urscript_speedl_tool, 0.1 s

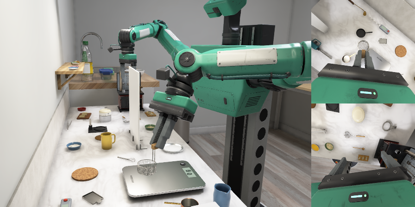R -145 182 1374, 0 100 0, -56 0 83, 110. L 8 236 589, -38 86 -35, -68 0 73, 11. Base. Camera 405, 0 23 97, 100 -1 0

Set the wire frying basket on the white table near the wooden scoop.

speedl(in_tool([0.000, 0.000, 0.000, 0.00, 0.00, 0.00]), a=5) # right
rq_move(0) # right
speedl(in_tool([-0.123, 0.171, -0.129, -0.41, -0.04, 0.78]), a=5) # left
rq_move(236) # left
set_base([0.000, 0.000, 0.00])
